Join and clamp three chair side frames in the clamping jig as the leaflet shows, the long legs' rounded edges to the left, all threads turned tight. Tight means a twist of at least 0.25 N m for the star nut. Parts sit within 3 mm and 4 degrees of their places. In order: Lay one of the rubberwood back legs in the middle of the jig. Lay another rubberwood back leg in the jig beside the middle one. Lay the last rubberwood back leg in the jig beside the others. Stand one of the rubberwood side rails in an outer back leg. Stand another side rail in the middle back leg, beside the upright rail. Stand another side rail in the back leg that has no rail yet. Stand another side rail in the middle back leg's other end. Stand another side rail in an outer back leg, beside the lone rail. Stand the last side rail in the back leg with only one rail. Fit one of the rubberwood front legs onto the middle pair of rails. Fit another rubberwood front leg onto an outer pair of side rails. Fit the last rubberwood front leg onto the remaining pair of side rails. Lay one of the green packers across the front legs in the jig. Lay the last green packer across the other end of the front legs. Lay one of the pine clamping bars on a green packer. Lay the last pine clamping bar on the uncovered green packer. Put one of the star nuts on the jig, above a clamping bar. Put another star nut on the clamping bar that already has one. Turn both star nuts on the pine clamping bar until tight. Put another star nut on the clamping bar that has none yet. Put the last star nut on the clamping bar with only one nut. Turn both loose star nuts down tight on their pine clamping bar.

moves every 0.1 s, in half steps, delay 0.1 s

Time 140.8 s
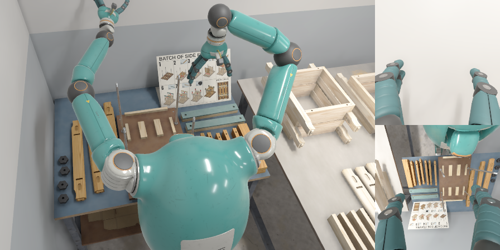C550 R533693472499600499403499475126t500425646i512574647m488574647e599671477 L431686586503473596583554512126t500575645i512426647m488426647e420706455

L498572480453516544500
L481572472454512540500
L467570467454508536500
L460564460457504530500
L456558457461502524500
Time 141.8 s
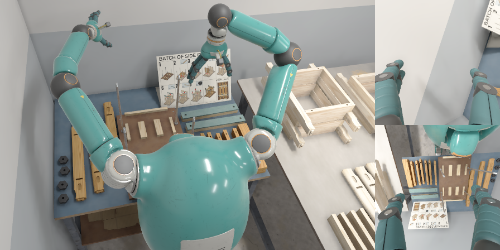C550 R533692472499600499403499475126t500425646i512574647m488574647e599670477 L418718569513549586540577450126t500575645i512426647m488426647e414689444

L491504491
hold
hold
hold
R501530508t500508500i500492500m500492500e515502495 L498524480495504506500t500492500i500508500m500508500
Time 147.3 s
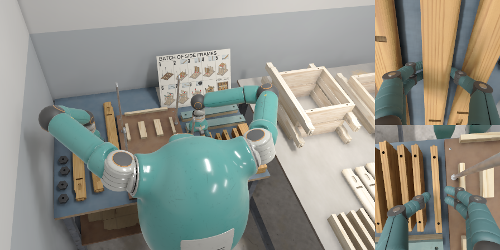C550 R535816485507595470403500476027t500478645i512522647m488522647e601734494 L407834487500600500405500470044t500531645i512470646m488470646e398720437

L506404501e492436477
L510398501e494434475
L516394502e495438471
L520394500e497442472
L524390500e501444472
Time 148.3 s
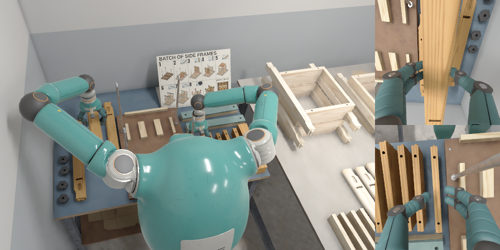C550 R535815485507595470403500476027t500478645i512522647m488522647e601734494 L416780488500600501404501471044t500531645i512470646m488470646e396690422

L538394504e517458490
L540398504498502500500
L544400506
L548404505500502498500
L554414507e529464509
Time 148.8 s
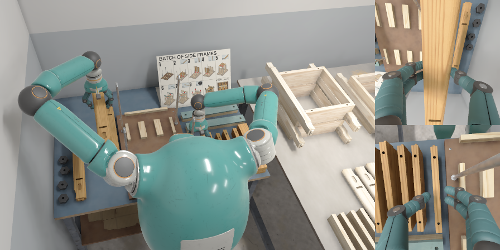C550 R535816485507595470403500476027t500478645i512522647m488522647e601734494 L426753489500600500404501472044t500531645i512470646m488470646e400680420

L561428508500502500500e535464516
L571450509e536470522
L577470512500502500500e537478530
L575488510e535484532
L576504508e535488532
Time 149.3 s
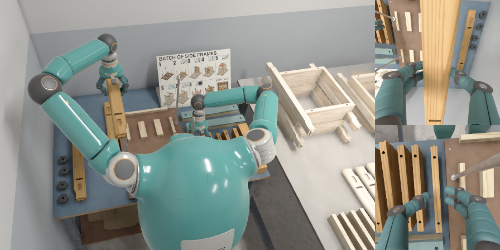C550 R535816485507595470403500476027t500478645i512522647m488522647e600734494 L446736491501600500403501474044t500531645i512470646m488470646e411671426

L568528505e531496533
L562548504e527504535
L554574505e524514541
L550588505e524520543
L544594504e524526545
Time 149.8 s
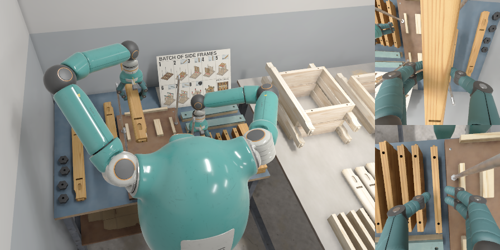C550 R535816485507595470403500476027t500478645i512522647m488522647e600734494 L463749493501600500404501474044t500531645i512470646m488470646e418673437

L538598504e523532547
L532602503e523536547
L530600505e525540547
L530600503e529544547
L528602503e531550547
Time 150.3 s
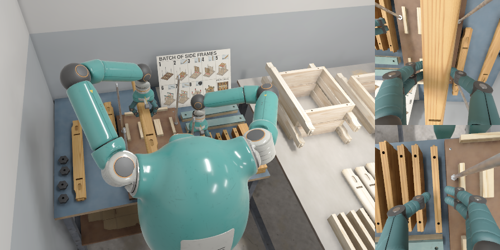C550 R535815485507595470403500476027t500478645i512522647m488522647e601734494 L471774494501600500404501474044t500531645i512470646m488470646e424681447

L528602505502500500500
L526602505
L522602502e534562540
L520602502e535564536
L518598502e533566529
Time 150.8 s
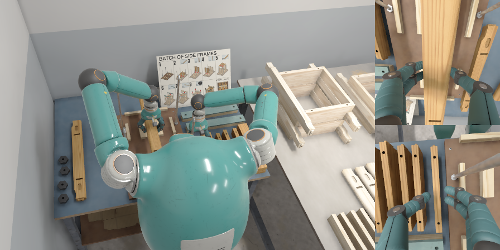C550 R535816485507595470403500476027t500478645i512522647m488522647e601734494 L478803495500600500404500474044t500531645i512470646m488470646e433696459

L514592501e528566525
L508574501e520554516
L502556498e513542511
L500524502
hold
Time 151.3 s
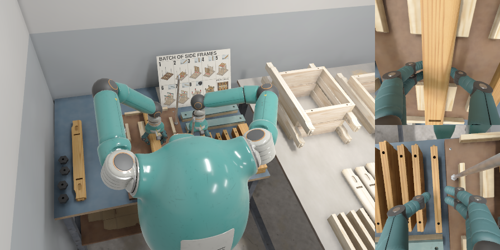C550 R535815485507595470403500476027t500478645i512522647m488522647e601734494 L482825495500600501404500474044t500531645i512470646m488470646e440712465

hold
L500498498
E500502
E499518
E498545
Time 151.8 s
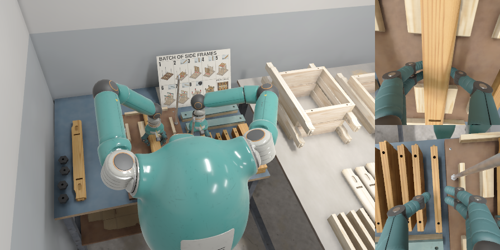C550 R535816485507595470403500476027t500478645i512522647m488522647e601734494 L481827495500600501404500474044t500531645i512470646m488470646e440713465

E496570
E496578
E497561
hold
hold
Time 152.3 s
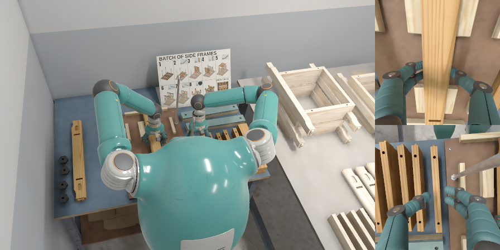C550 R535816485507595470403500476027t500478645i512522647m488522647e601734494 L481827495500600501404500474044t500531645i512470646m488470646e440713465

hold
hold
hold
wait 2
L500502500498502500500
L500506500
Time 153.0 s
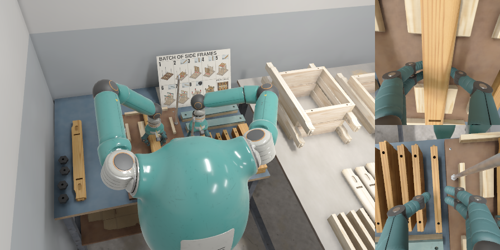C550 R535816485507595470403500476027t500478645i512522647m488522647e601734494 L481827495500600500403500474044t500531645i512470646m488470646e440714465

L500508500
L500506500500500498500
L500506500
L500506500
L500506500
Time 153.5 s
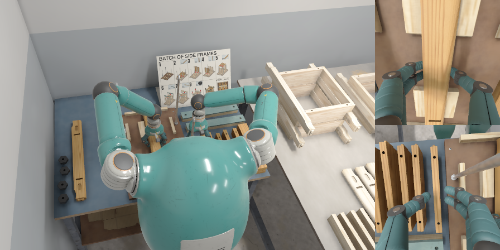C550 R535816485507595470403500476027t500478645i512522647m488522647e601734494 L481829495501600500403501474044t500531645i512470646m488470646e439716465

L500506500
hold
L500500500
hold
hold
L500506500
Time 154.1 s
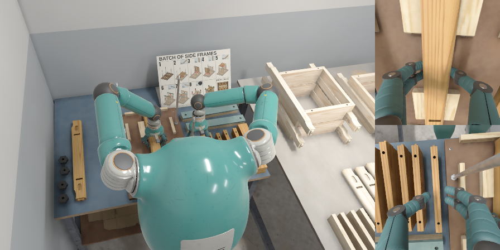C550 R535816485507595470403500476027t500478645i512522647m488522647e601734494 L481831495501600500403501474044t500531645i512470646m488470646e440717465

L500514500
L500512500
L500506500t500482495i500515497m500515497
Lt500494499i500505499m500505499
Lt500501500i500499500m500499500
L500500500t500502500i500498500m500498500
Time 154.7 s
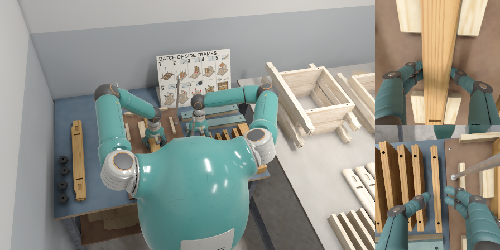C550 R535816485507595470403500476027t500478645i512522647m488522647e601734494 L481833495501600500403501474046t500532645i512469646m488469646e440719466

L500494500t500503500i500497500m500497500
L500470498t500503500i500496500m500496500
L498446498500498500500t500503500e495454494
L488440497500490500500
L475444492500476498500t500503500i500498500m500498500
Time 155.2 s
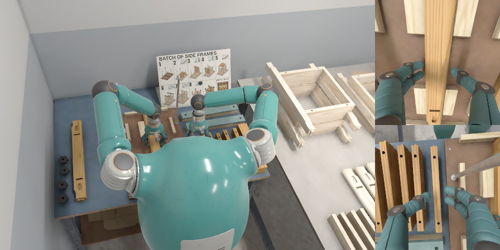C550 R535815485507595470403500476027t500478645i512522647m488522647e600734494 L481824495501600500404501472054t500536645i512465646m488465646e438711464

L451442482498456496500t500502500
L434434478498440496500e437434461
L422432476498430494500m500499500e434430450
L420434475497424494500e427442440
L416438477497416492500e414464429
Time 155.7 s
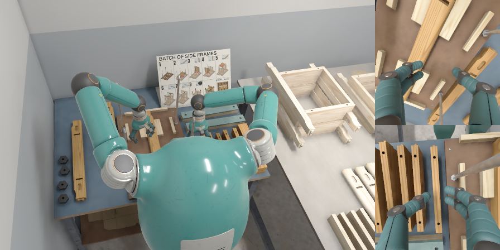C550 R535816485507595470403500476027t500478645i512522647m488522647e600734494 L465809490505600501429505430057t500538645i512464646m488464646e426698456

L411446481495408492500e410484422
L409460488493402491500e420496425
L412470497491400491500
L417486503489400491500e450512448
L423498512489402491500
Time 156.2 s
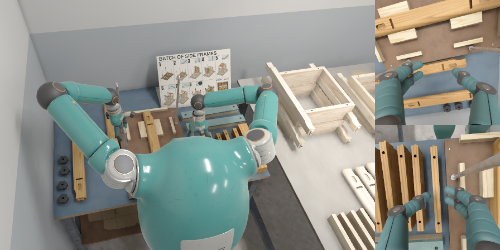C550 R535815485507595470403500476027t500478645i512522647m488522647e601734494 L442797487512599503509501400057t500538645i512464646m488463646e404693437

L430506522489404491500
L439510533489404489500
L454522544487408489500
L467534556485410489500e517530538
L482546567483406491500e522548548
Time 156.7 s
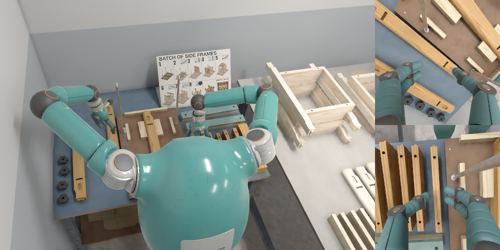C550 R535815485507595470403500476027t500478645i512522647m488522647e601734494 L426801495519598504582486445057t500538645i512464646m488463646e399699432

R500500500 L490556571483404491500
L495562564483412493500
L499556556484426495500e531568543
L501552536490454497500e522560528
L501548516496478498500e515542515
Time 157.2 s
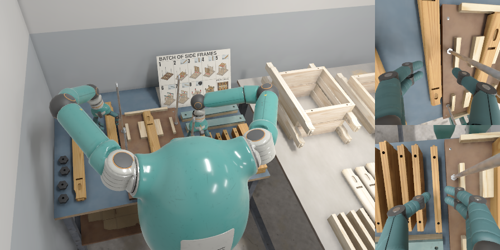C550 R535815485507595470403500476027t500478645i512522647m488522647e600734494 L424815512523597505595476521057t500538645i512464646m488463646e406715446

L500530506
hold
hold
hold
L500522498502500500500
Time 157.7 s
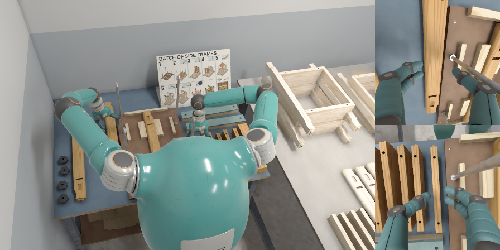C550 R535815485507595470403500476027t500478645i512522647m488522647e600734494 L424820513524597505594476526057t500538645i512464646m488463646e408721448

L500544500
L500552500502500500500
L500546500
L500542500
L500538500
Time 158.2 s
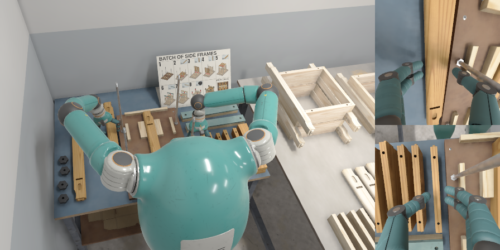C550 R535816485507595470403500476027t500478645i512522647m488522647e600734494 L424832513523597507594476526057t500538645i512464646m488463646e410730449

L500524500
hold
L494500500
L486500497
L482500495
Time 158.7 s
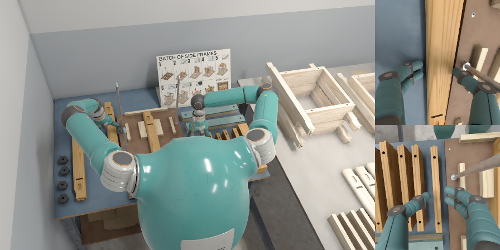C550 R535815485507595470403500476027t500478645i512522647m488522647e601734494 L423835513523597507594476525058t500539645i512464646m488463646e411733449

L480500494
L480500494
L484496497t500497500
L494482500
L506468502500500504500t500496500
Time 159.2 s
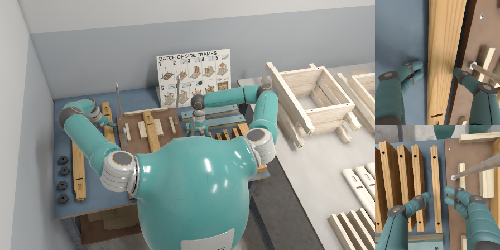C550 R535816485507595470403500476027t500478645i512522647m488522647e601734494 L419835512523597507594476526059t500540646i512464646m488463646e409733448

L510466503495500516500t500498500e515448517
L512470501492500525500t500500499
L510474503492500529500t500501500
L506476502494500528500e528466520
L502486500497500518500e515484509
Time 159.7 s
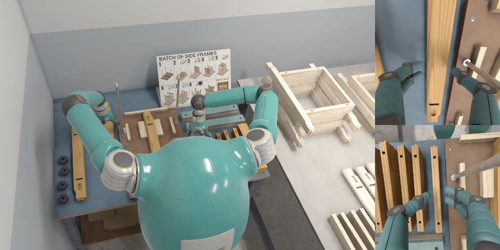C550 R535815485507595470403500476027t500478645i512522647m488522647e601734494 L421826512503600502596497526057t500538645i512464646m488463646e414720453

L502494500
L500500500
hold
L500504500
L498522500498502500500
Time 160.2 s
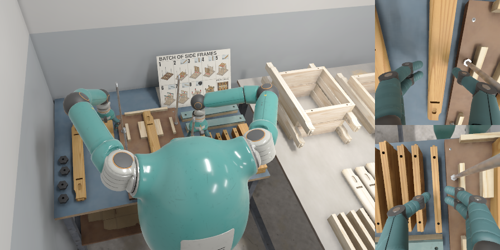C550 R535816485507595470403500476027t500478645i512522647m488522647e600734494 L421825512500600501596499526057t500538646i512464646m488463646e415720453

L498544502498504500500
L498554502
L500550502t500496500i500504500m500504500
L500530500t500495500i500505500m500505500
L500512500t500495500
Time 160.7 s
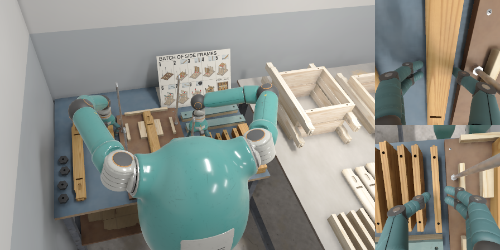C550 R535816485507595470403500476027t500478645i512522647m488522647e600734494 L421837512500600500597500525054t500536646i512465646m488465646e417729455

L500502500500500500500t500499500i500505500m500505500
Li500505500m500505500
L498504500i500505500m500505500
Li500500501m500501500
Lt500490498i500505499m500505499
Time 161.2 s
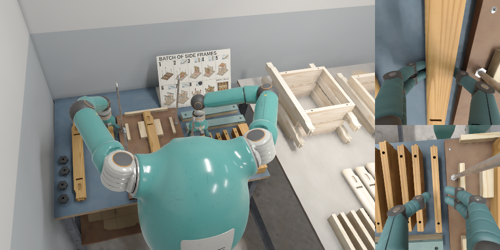C550 R535815485507595470403500476027t500478645i512522647m488522647e601734494 L420838512500600500597500525047t500536646i512471647m488471647e418731455

Lt500480495i500511497m500511497
Lt500473492i500518495m500517495
L500500500t500476493m500517495
L500496500t500475493i500519495m500519495
L500478500
L500454500
